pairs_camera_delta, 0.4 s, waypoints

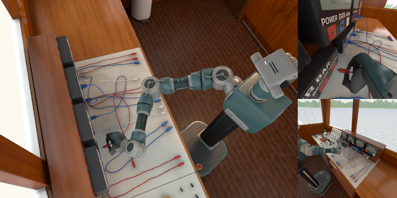R -210 239 1110, -54 53 65, -35 -85 40, 2, tips 18 33 107, 18 57 108, 6 45 63, -11 43 55, -22 42 51. Base. Camera 1985, 8 -46 -89

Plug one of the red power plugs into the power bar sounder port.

position x=-11 y=+1 z=-5 rotation rx=-1.6 ry=+0.7 rz=+7.6 grip=-2 thumb thumb_x=+0 thumb_y=+5 thumb_z=-3 index index_x=+1 index_y=-6 index_z=-3 middle middle_x=+0 middle_y=+0 middle_z=+0 ring ring_x=+0 ring_y=+0 ring_z=+0 little little_x=+1 little_y=+0 little_z=+1 | base forward=+0 left=+0 turn_left=+0.0
